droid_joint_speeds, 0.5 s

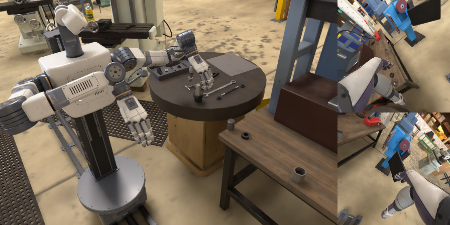R joints 106 17 -85 100 -110 92 -98, 537 27 352, 0 0 -100, 100 0 0, 96, tips 15 -12 123, 21 106 124, 4 106 125, -13 107 122, -28 104 102. L joints -29 67 64 129 80 -93 18, 361 450 305, 0 0 -100, -100 0 0, 96, tips 15 12 123, 21 -106 124, 4 -106 125, -13 -107 122, -28 -104 102. Torso joints 589. Base. Camera 1165 -271 937, -67 45 -59, 59 80 -6

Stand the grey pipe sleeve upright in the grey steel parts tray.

[0.01, 0.00, 0.00, 0.02, 0.00, 0.01, 0.02, 0.00, 0.000, 0.000, 0.000, 0.000, 0.000, 0.000, 0.000, 0.000, 0.000, 0.000, 0.000, 0.000, 0.000, 0.000, 0.000, 0.00, -0.02, 0.02, 0.01, 0.01, -0.02, 0.00, 0.00, 0.000, 0.000, 0.000, 0.000, 0.000, 0.000, 0.000, 0.000, 0.000, 0.000, 0.000, 0.000, 0.000, 0.000, 0.000, 0.000, 0.215, 0.002, 0.000]
